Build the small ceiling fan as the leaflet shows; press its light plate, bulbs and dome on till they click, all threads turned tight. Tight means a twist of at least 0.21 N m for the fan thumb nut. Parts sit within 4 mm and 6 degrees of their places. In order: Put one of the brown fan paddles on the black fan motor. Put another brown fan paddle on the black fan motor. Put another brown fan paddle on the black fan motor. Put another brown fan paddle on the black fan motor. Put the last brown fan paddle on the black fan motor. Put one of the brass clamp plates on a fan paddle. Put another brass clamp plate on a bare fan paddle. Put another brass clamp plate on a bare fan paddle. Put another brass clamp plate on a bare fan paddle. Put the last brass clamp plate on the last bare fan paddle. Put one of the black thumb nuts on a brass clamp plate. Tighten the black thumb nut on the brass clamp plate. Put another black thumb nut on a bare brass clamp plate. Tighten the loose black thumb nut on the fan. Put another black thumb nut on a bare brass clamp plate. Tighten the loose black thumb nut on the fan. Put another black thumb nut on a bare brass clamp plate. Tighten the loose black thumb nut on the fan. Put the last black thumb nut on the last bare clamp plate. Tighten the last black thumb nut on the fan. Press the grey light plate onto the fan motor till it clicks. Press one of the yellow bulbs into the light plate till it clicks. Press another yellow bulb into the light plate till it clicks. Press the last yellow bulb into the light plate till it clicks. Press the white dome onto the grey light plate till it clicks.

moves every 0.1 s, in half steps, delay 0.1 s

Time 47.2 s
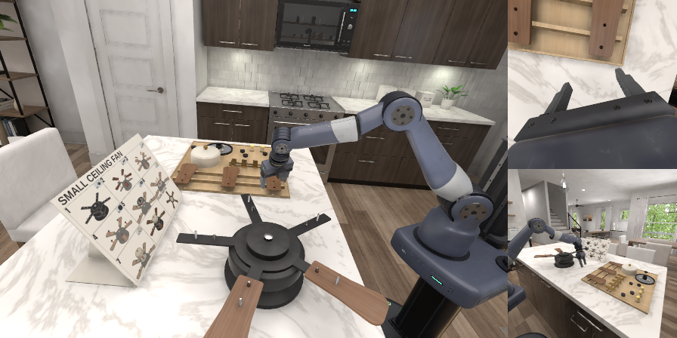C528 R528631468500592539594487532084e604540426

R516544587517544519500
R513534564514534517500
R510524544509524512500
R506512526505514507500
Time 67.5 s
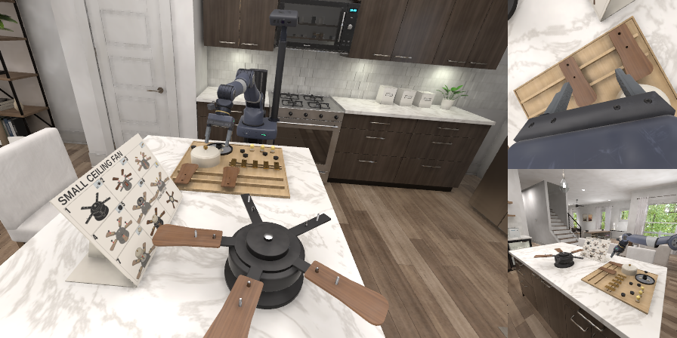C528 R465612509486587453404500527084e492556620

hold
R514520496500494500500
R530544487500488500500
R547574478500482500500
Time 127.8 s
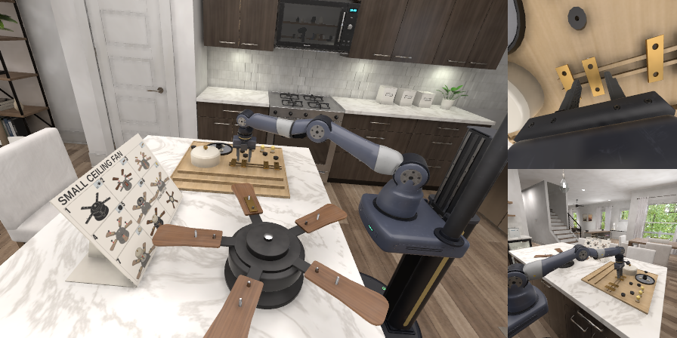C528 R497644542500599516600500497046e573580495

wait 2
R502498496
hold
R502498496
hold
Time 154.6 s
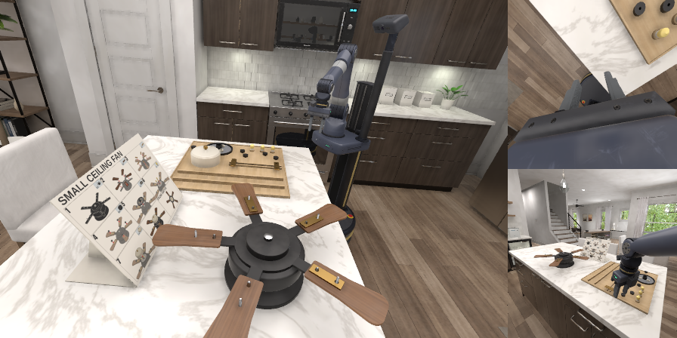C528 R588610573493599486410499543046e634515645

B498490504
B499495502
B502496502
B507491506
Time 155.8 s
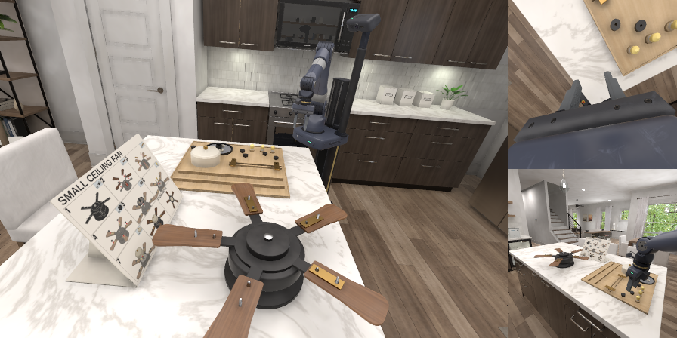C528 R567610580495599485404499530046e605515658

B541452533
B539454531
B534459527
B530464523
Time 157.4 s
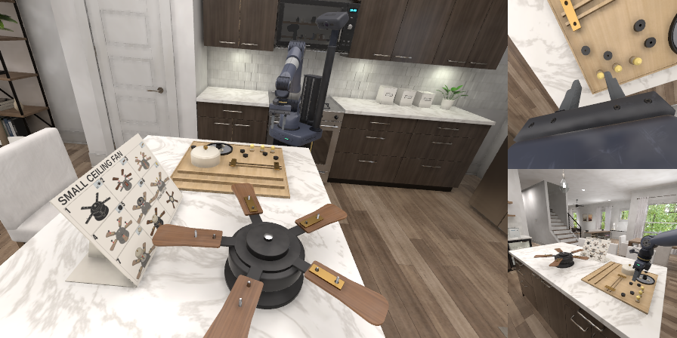C528 R537613576497599485401499514046e563517659

R400548433498494499500
R396552431498494499500
R393554429500492500500
R393554429500492500500
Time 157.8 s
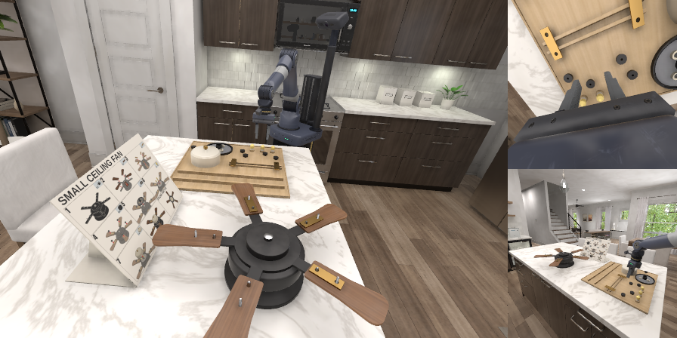C528 R515624562499599485400500509046e551527643

R396554431
R401552434497496501500
R415550444497494501500
R433546456
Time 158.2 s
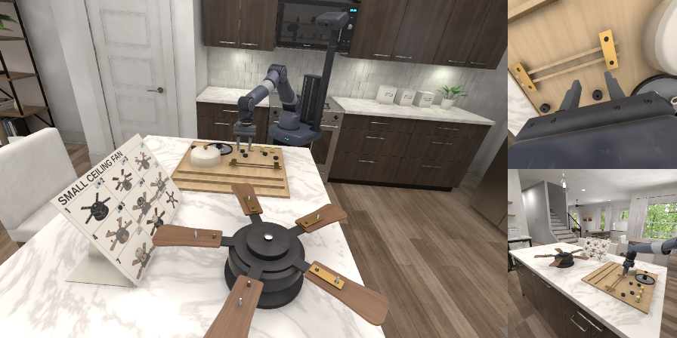C528 R493636548500599485400501505046e536548627

R456540471499496502500
R476530485
R489514494
hold
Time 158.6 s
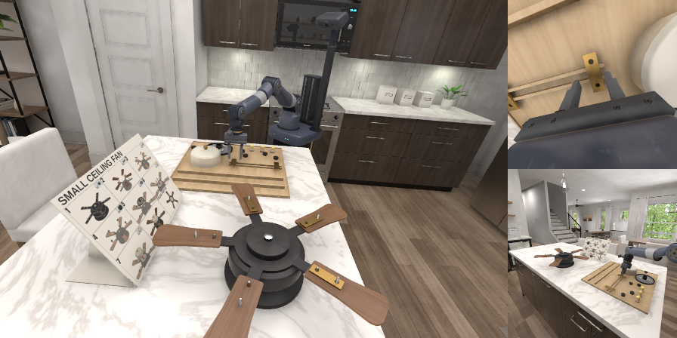C528 R484644542500599485400500502046e529563621

R501498503
hold
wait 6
R501496503
hold
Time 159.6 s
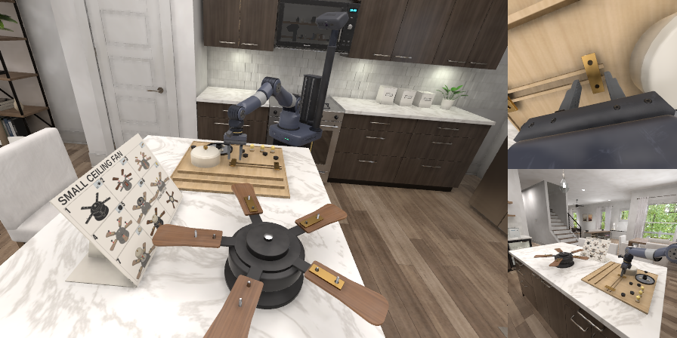C528 R484644542500599484400500502046e529564620

hold
hold
R498504499
R494510494500502500500
R494512494
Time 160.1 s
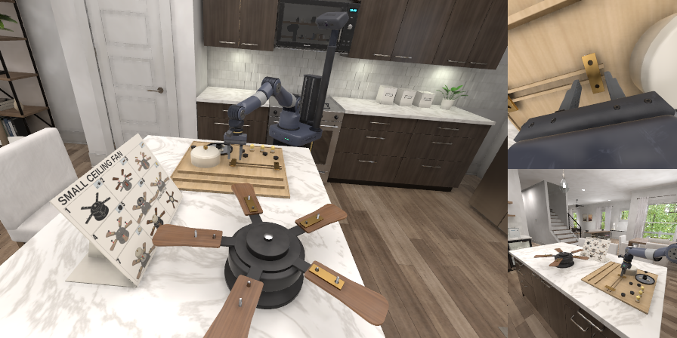C528 R484644542500599484400500502046e529565620

R496510498
R499510502
R501510503
R501506503
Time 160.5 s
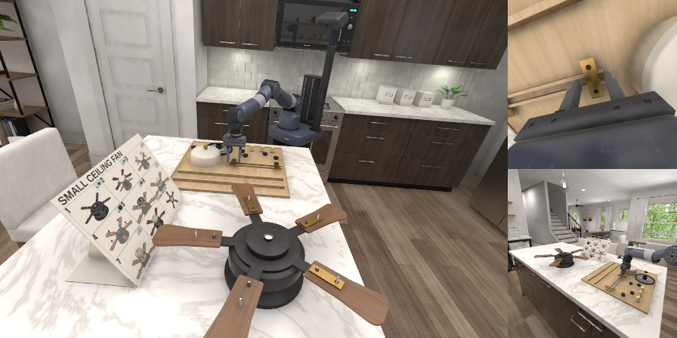C528 R483647541499599485400500503046e528568619

hold
R499498502498500499471
hold
hold
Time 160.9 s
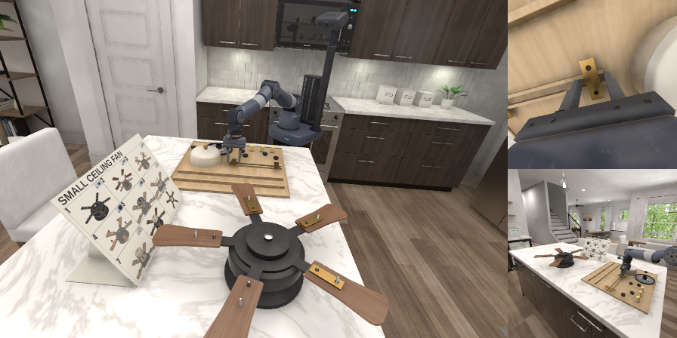C528 R483648541500599484400500503045e528568619

hold
hold
hold
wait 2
R501472503500500500490
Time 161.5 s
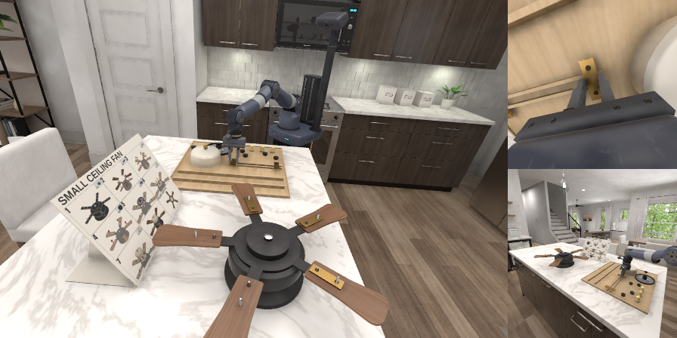C528 R483648541500599484400500503025e528568619

R499444506
R488426518
R472424535
R452424554500498500500
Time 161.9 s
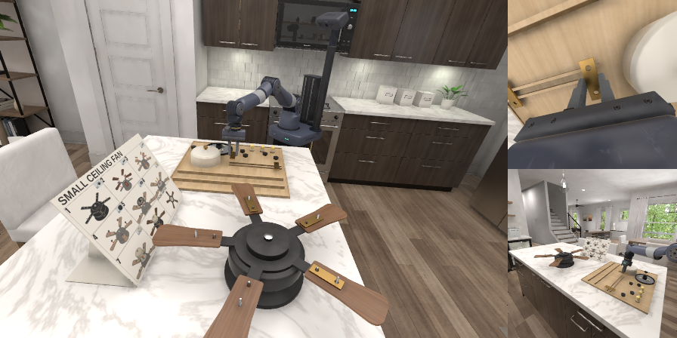C528 R481637543500599484400500503025e528564621

R442428568500496500500
R432430577501496498500
R432436577501496498500
R439446569498496499500
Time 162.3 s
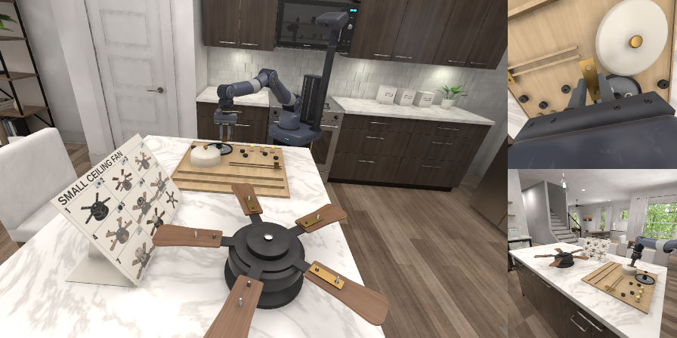C528 R468621558501599484400501501025e524555630

R452454558
R465466542500498500500
R475474529
R484484521
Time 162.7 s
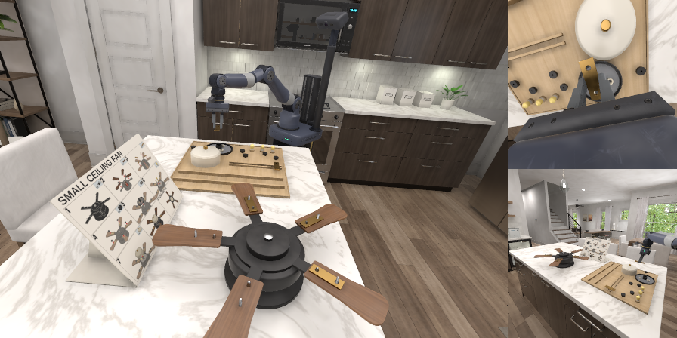C528 R459613569502599484400501499025e519551637

R490488515
R494492511
R496494507
R498496504500498500500
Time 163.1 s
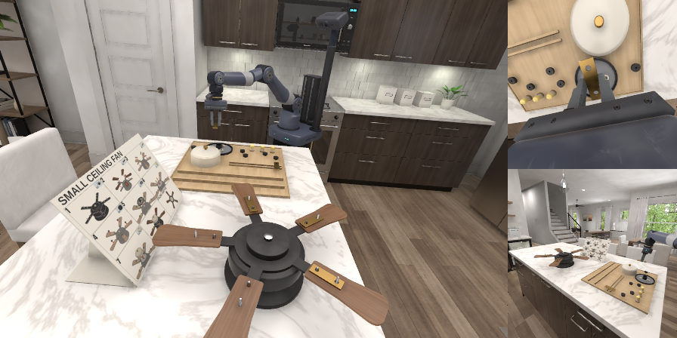C528 R456611572501599484400501499025e518551639

hold
R501498503
hold
B499501500
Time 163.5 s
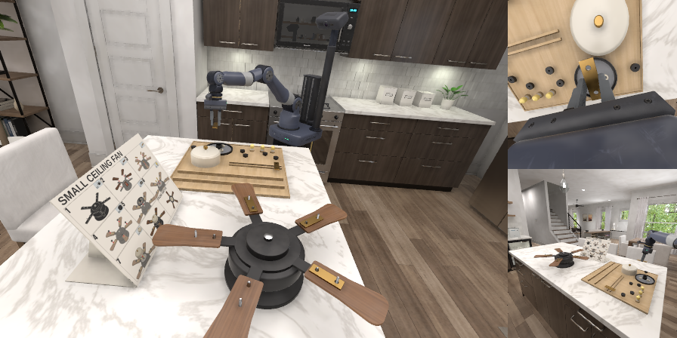C528 R456611572502599484400501498025e518551639

B496504498
B490511495
B483519492
B476526489
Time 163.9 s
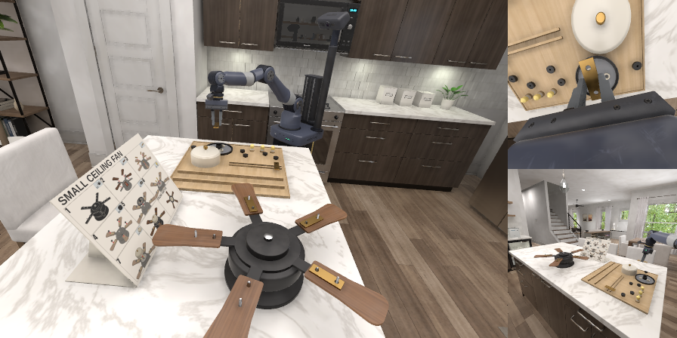C528 R458611573502599484400502499025e520551639

B470533486
B465538483
B460543481
B458546480
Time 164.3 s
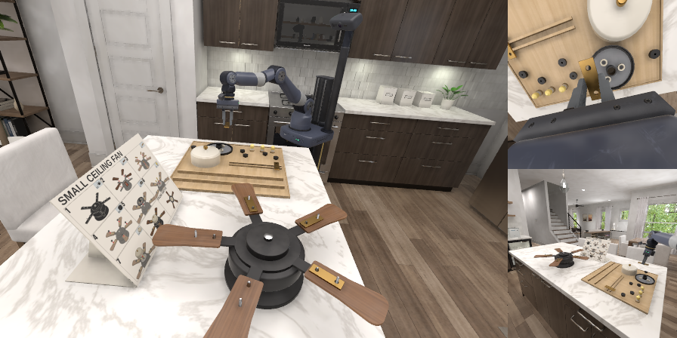C528 R473611577501599484400501503025e536551641

B455550479
B455550479
B455550478
B456548479
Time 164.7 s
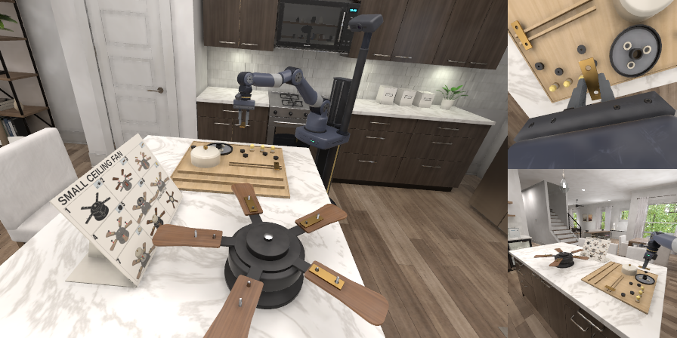C528 R495611583500599484400501510025e561551642

B459545481
B462541482
B468536484
B473530487
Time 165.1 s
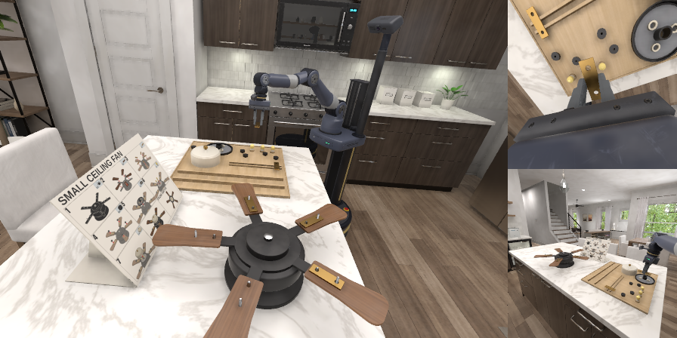C528 R514611586499599484401501515025e584551642

B478524490
B485515493
B493508496
hold
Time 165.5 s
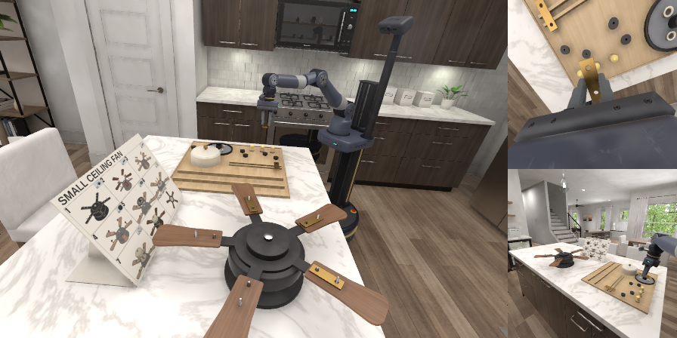C528 R523610588498599484402501518025e596551641

B502504500
B505508500
B507512499
B509516498
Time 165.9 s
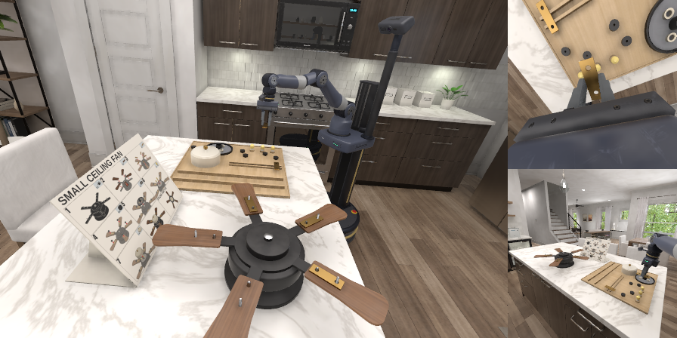C528 R523611585498599484402501518025e597551639

B511519498
B513523498
B515527498
B517530497
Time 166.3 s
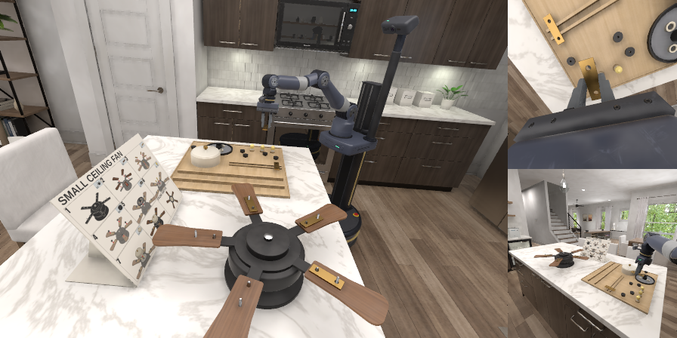C528 R523611576498599484402501519025e597551630

B520534496
B522537496
B523540496
B524543496
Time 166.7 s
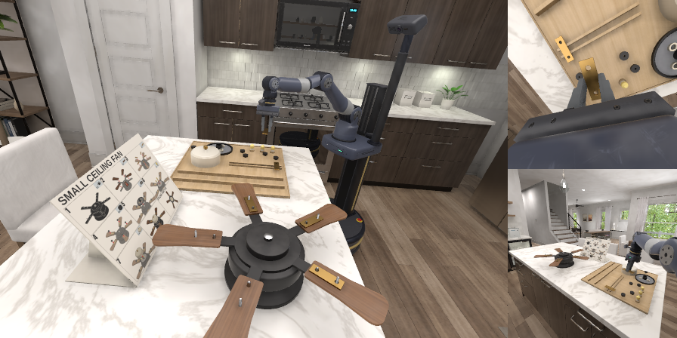C528 R522611560498599484402501520025e597551614

B526546496
B528548496
B530551495
B531553495
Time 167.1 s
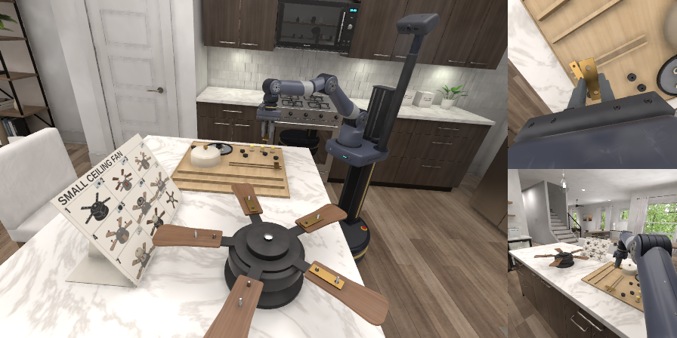C528 R522611538498599484402501521025e598551592

B532556494
B533557494
B534560494
B535560495
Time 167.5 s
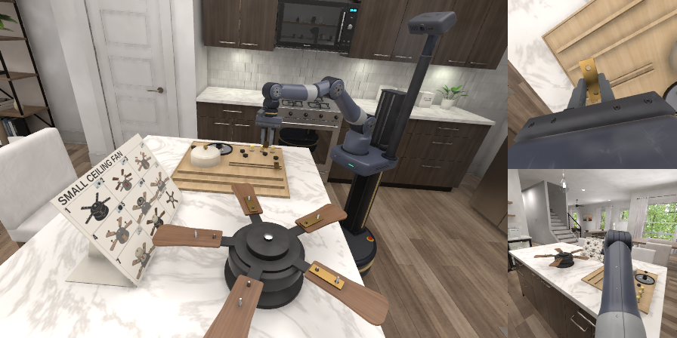C528 R521611513497599484403501523025e597551566

B536562494
B536563494
B537564494
B537564494
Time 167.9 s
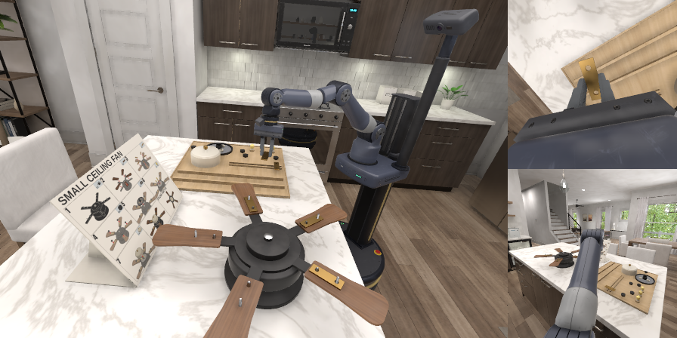C528 R519611484497599484403501525025e596551536

B537564493
B538566493
B538566494
B538565494
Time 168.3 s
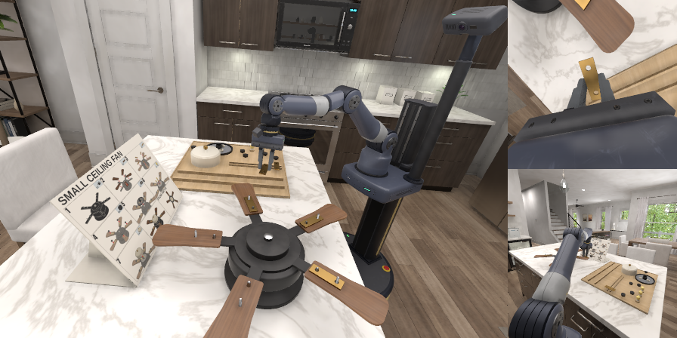C528 R516611455497599484404501526025e595551505

B537564494
B537563494
B537564494
B536562494
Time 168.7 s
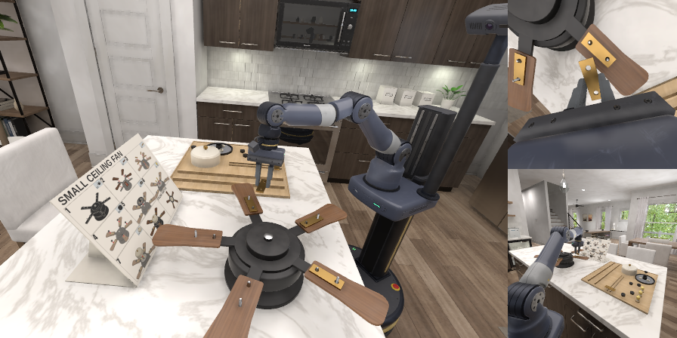C528 R513610425497599484404501528025e593551474

B534560494
B534558494
B533557494
B531554495
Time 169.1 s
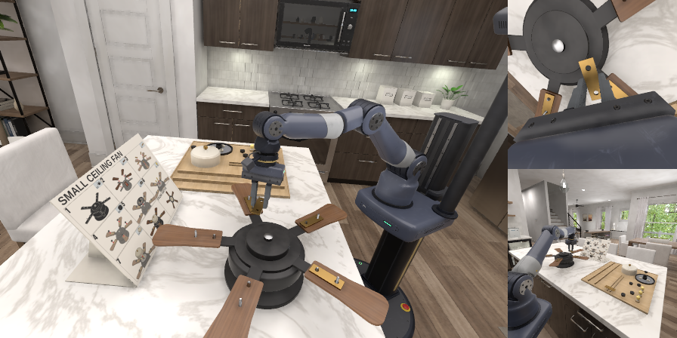C528 R510611398496599484405501530025e590551445

B530552495
B529550495
B527547496
B525545496
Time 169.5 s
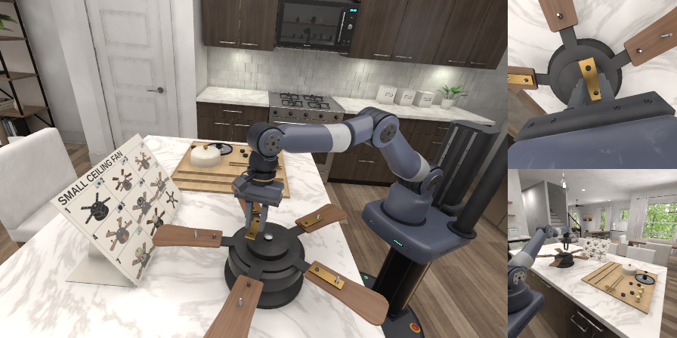C528 R507611374496599484405501531025e588551420

B524542496
B522539496
B521535497
B519532497
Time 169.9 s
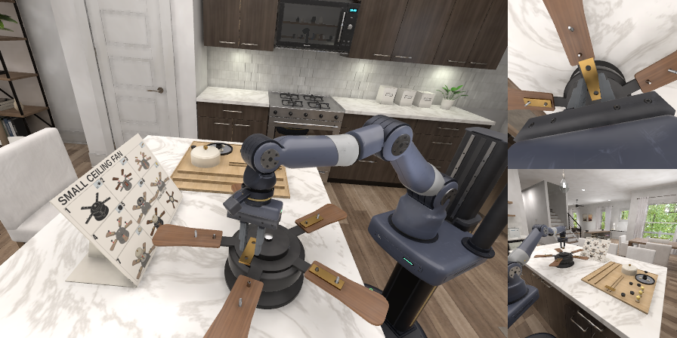C528 R504611356496599484405501533025e586551400

B516528497
B514525497
B512521498
B510517499
